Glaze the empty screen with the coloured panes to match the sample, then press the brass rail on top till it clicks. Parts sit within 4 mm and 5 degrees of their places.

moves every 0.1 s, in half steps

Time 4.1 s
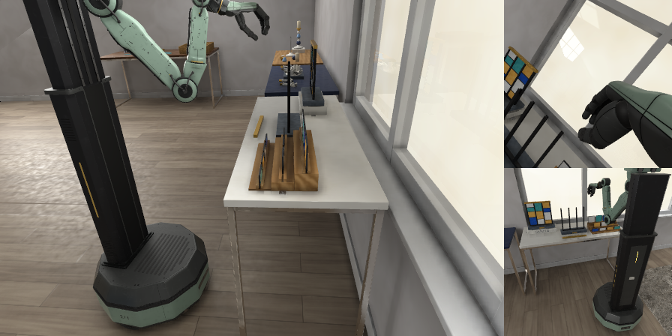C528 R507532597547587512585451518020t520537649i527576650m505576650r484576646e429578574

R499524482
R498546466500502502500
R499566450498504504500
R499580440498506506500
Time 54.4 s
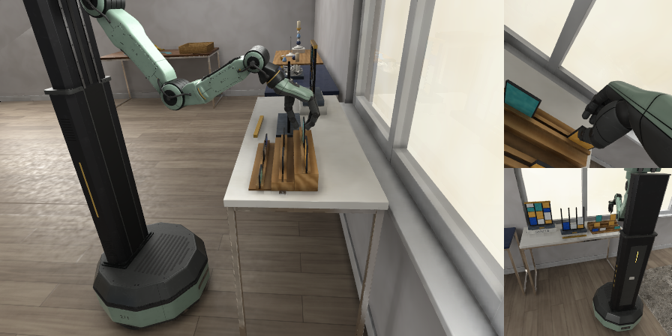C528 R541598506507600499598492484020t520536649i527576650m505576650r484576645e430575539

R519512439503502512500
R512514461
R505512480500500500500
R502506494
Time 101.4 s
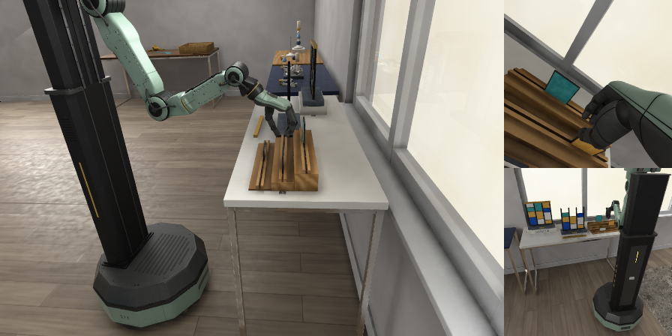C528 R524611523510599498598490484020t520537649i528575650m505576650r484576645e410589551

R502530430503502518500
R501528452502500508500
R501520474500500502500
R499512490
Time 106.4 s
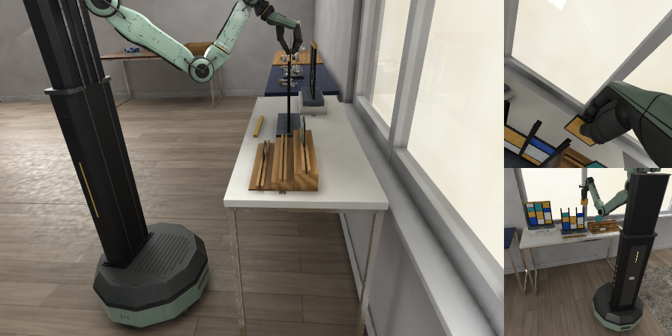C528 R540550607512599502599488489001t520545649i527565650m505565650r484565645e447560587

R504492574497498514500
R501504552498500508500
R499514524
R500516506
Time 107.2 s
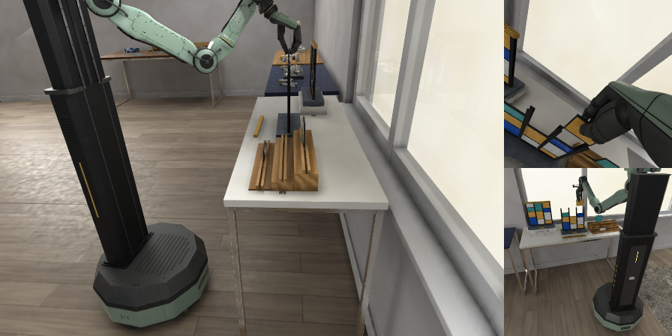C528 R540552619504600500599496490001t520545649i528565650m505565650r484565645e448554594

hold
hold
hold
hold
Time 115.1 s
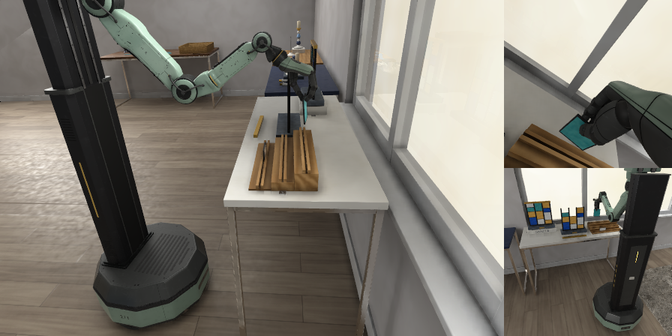C528 R549588557516599499597484484001t520544648i527565650m505563650r484563645e433576561

R499442564502498466500t500516495i499490496m501493497r500501500
R501446566504498466500
R504446570506498468500
R506442578506496470500
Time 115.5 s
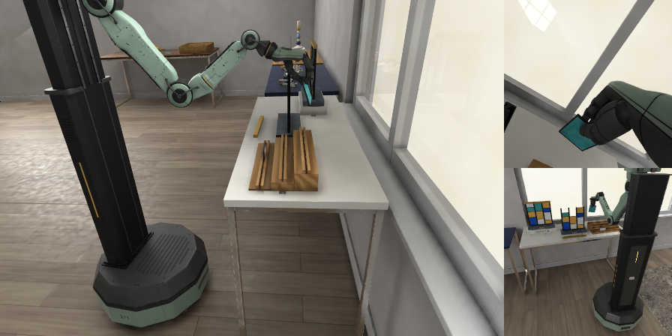C528 R551575572541591502590460485001t520544648i527565650m505563650r484563645e426581567

R508440582507496480500
R508440584507496490500
R502444586506496500500
R497450590504496506500
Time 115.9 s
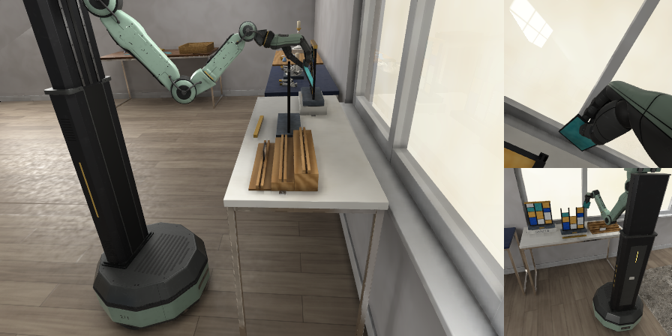C528 R553561590552585507585449485000t520544648i526565650m505563650r484564645e429578574

R491452593503496516500
R487456593499496526500
R487458587496496532500
R488464583494496536500
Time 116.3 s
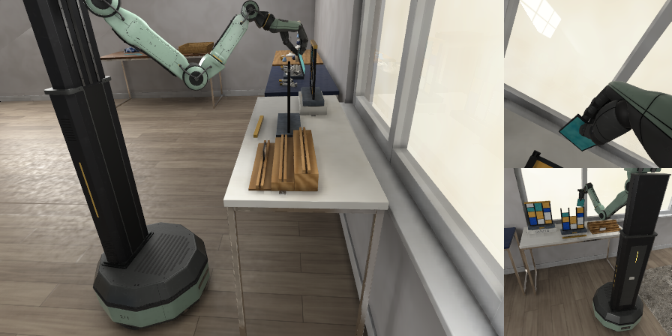C528 R549551613536593509593465487000t520544649i526565650m505563650r484564645e440567586

R488464581492498536500t499516494i500491496m501493496
R486466583490500535500
R484470585491500528500
R484474581491500522500
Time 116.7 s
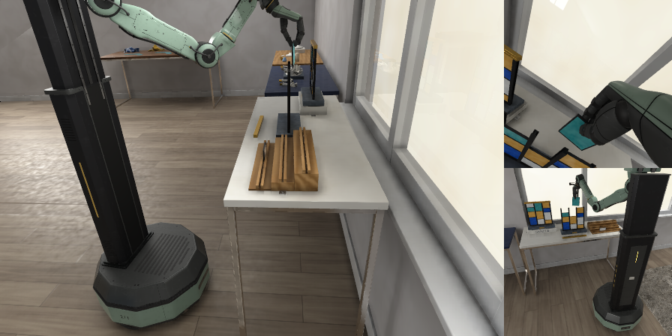C528 R546545628514599503599487489000t520544648i527565649m506563650r484564645e450548600

R485484565495498514500
R488496547498498506500
R495508524
R498514506
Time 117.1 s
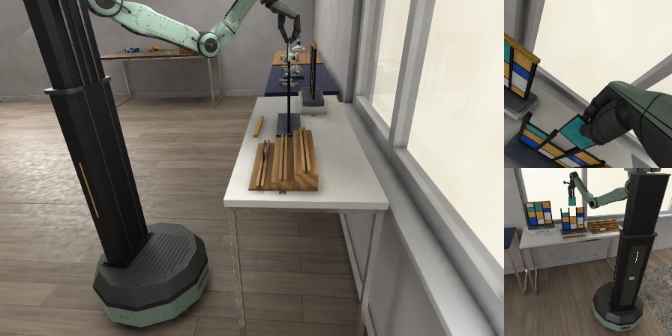C528 R543543642504600499599496490000t520544648i527565649m506563650r484564645e451541607

R500512500
hold
hold
hold
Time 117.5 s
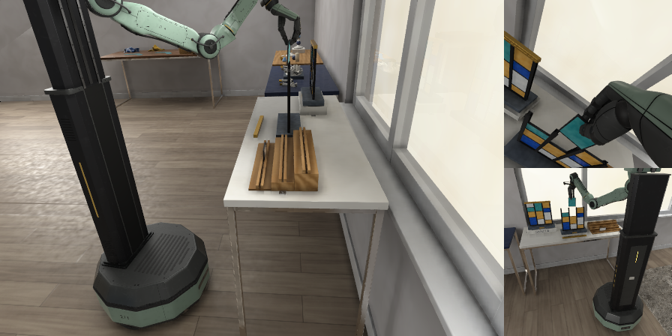C528 R543545642504600500599496490000t520544648i527565649m506563650r484564645e451542607

Rt498515495
R500498498
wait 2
R498500500498498500500
R498502500498496498500
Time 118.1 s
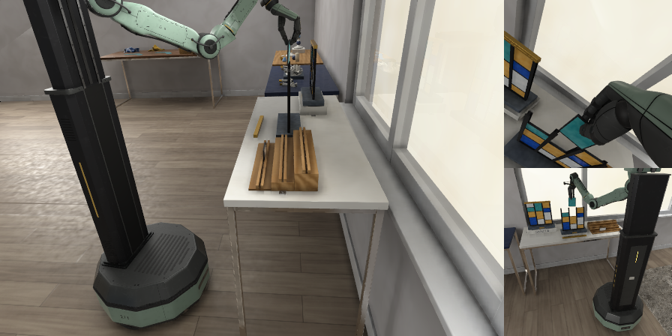C528 R543545642504600500599496490001t520544648i527565649m506563650r484564645e451542607

R500504500496494498500
R500506498496492498500i500492497m500492495
R498506500498492496500
R498508500498494496500
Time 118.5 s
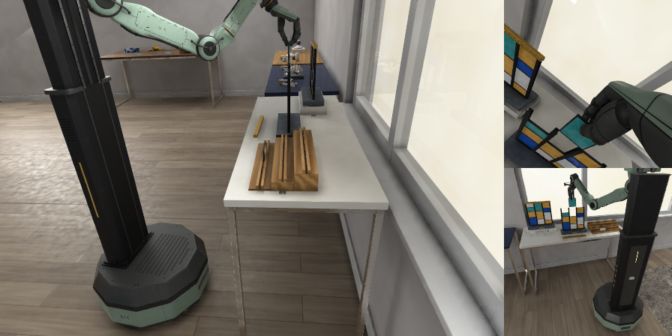C528 R543546641506600497600494495001t520544648i527565649m505563650r484564645e450544606

R498514500498496498500
R500520498
R500528498
R500536500500502500500
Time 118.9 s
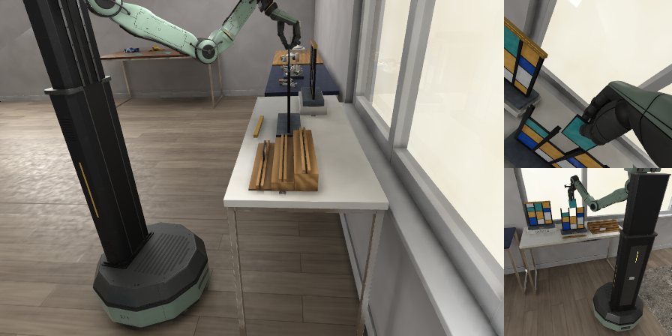C528 R543550641508600497600492498000t520544648i527565649m505562649r484564645e448547606

R500558500500506500500
R502582498500508502500
R502592492
R501588486498504502500t495515495m500494498
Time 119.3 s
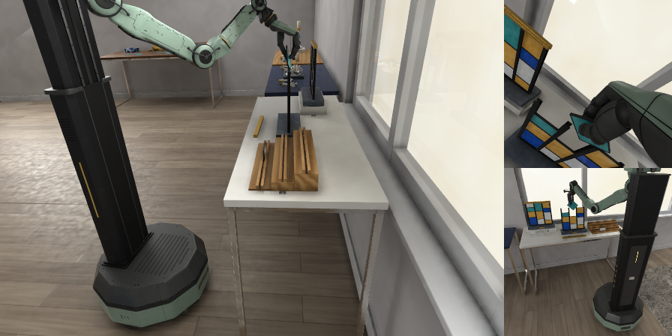C528 R543563644508600497600492495000t522544648i527565649m505562648r484564645e444553605

R501568480
R499560486t500513496i500494498m500497500
R500552492t501504499i500498499m501498499
R500540498t501500500i499500500m501499499
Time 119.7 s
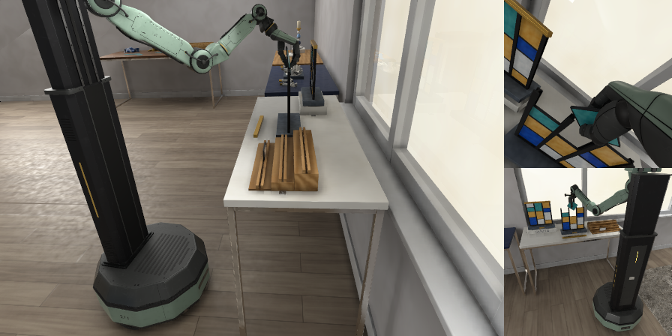C528 R543571641508600496599492494001t520544649i528565649m505563649r484564645e442557603

R500526500500502502500t501499500i500501500m500499499r500501500
Rt501499500m500500499r500502500
Ri500501500r500502500
R496502500t500498500i500503500m500502500r500504500
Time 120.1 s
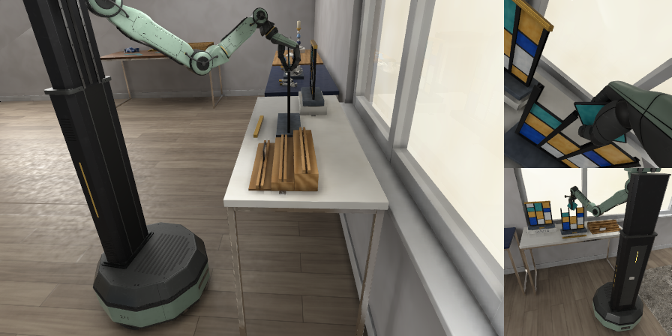C528 R543574641507600496599492493004t521541649i527566649m505564648r484565645e441558603

Rt500494499i500508500m500510500r500509500
Rt499493499i500508500m500512500r500509501
Rt499496500i500506501m500508501r500507501
R502498498t499500501
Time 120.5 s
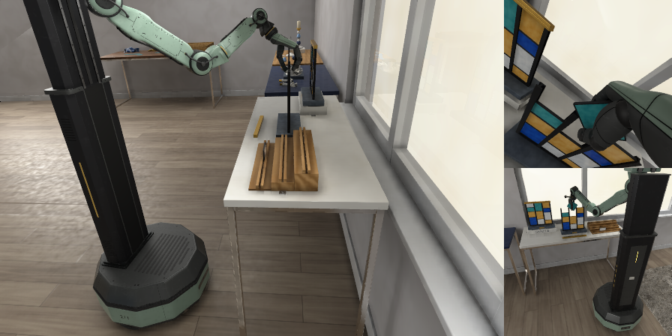C528 R543575642507600496599492493021t520535648i527574650m505575649r484575645e441558603

R500486498
R500470500
R500450500
R498438494
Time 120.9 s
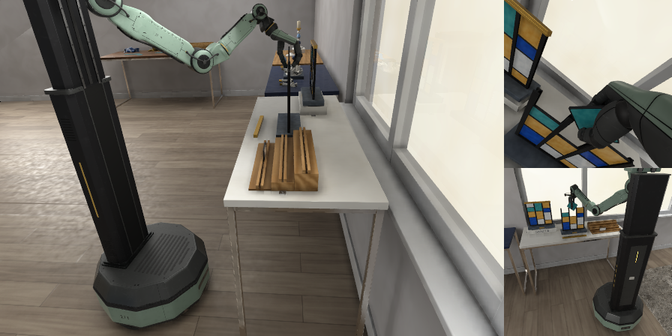C528 R543570641507600496599492493020t520536649i527575650m505575649r484576645e443555604

R487444477502500496500
R476464455504500492500
R467488438507500486500
R462502428511500481500
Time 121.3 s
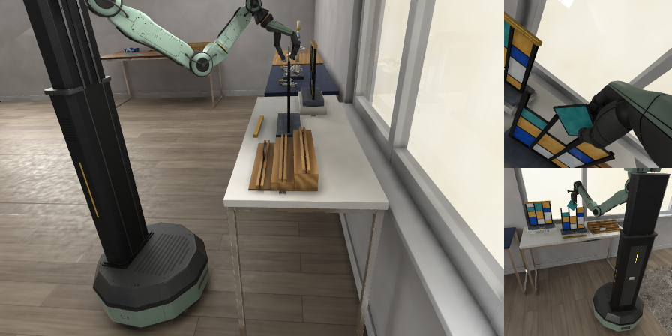C528 R539560633514599500599486493020t520536649i527575650m505575649r484576645e440561599

R458514424511500479500
R456520422511500475500
R456526422513500471500
R456532420511500473500
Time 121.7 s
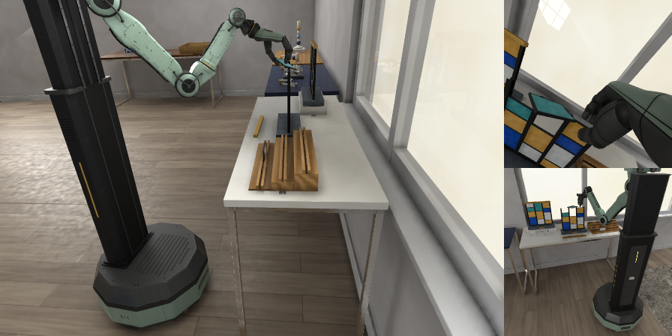C528 R530563617533594509594468491020t520536649i527575650m505575649r484576645e425579586

R456538416507502476500
R456546416503504482500
R456554416499504488500
R462562418498504494500
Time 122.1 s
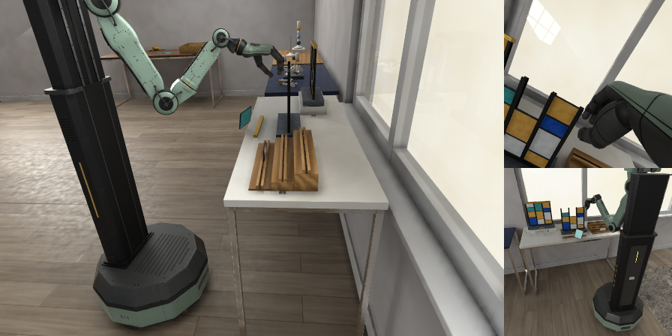C528 R521573599546588511589455488020t520536649i527575650m505575649r484576645e404591573

R468572422496506500500
R474580429496506504500
R478586433494506504500
R483586435493504512500
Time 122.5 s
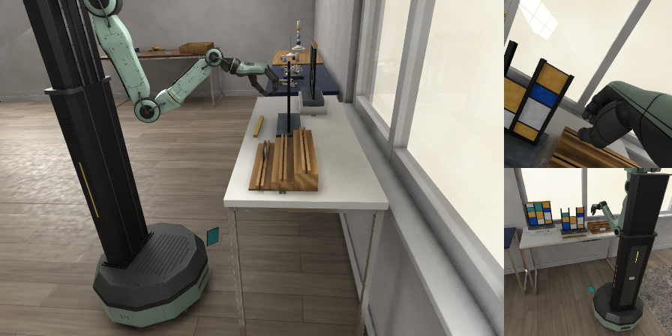C528 R515590583545589506589456486020t520536649i527575650m505575649r484576645e388595566

R487584435493504522500
R491582434494506530500
R491580434494504536500
R491576436494502536500
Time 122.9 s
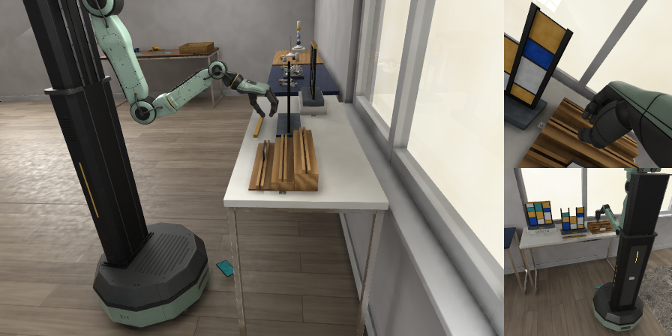C528 R512608568526597501596475485020t520536649i527575650m505575649r484576645e389595563

R491576436496502534500
R491572444497502528500
R492564456499502518500
R495548472500502508500
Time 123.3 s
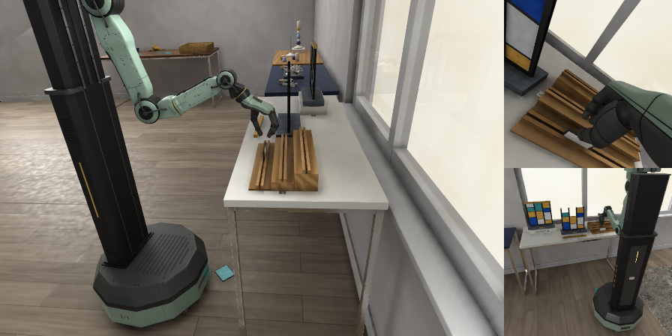C528 R509624556505600499599495484020t520536649i527575650m505575649r484576645e393594561

R495532486
R498518496
R500508500498500500500
hold
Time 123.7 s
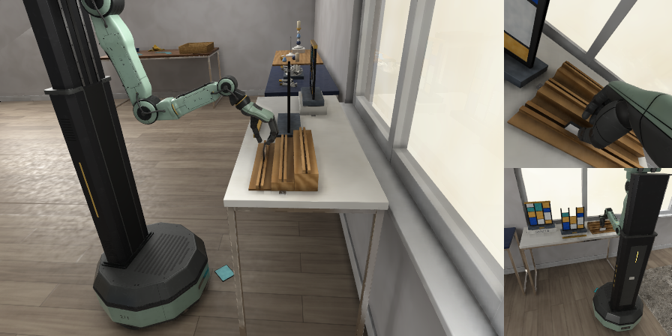C528 R508629554504600500599496484020t520536649i527575650m505575649r484576645e392595561

hold
R500498500
hold
hold
R500502500
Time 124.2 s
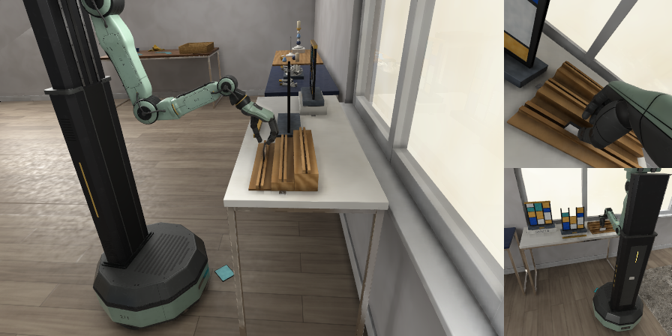C528 R508629554504600499599496484020t520536649i527575650m505575649r484576645e393595561

R502508500
R502518498
R502530498
R500536500t500504500i500497500m500499501r500498500
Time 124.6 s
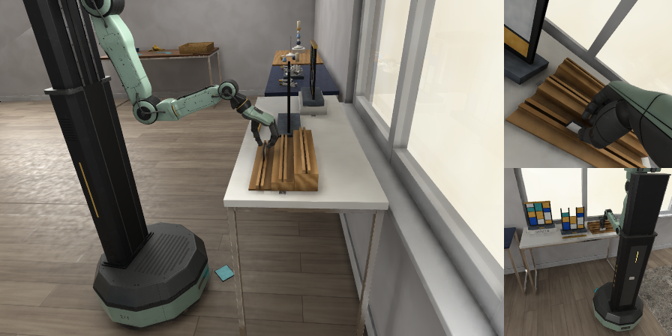C528 R509633554504600499599496484020t520536649i527575650m505575649r484576645e392595561

R500530500t500507500i500494500m500496501r500495500
R500518500t500507500i500494500m500495500
R500508500t500506500i500494500m500494500r500495500
Ri500494500m500494500r500495500
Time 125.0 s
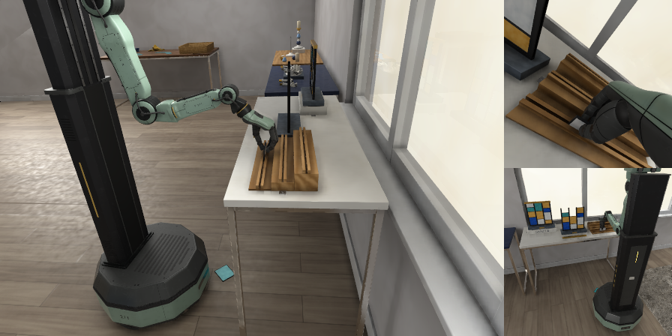C528 R509637554504600499599496484006t520543650i527568650m505569650r484570646e391595561

Rt500500499i500493500m500494500r500495500
Rm500494499r500495500
Rt500508498i500497498m500499499r500499500
Rt501517495i500496497m500500498r500499499
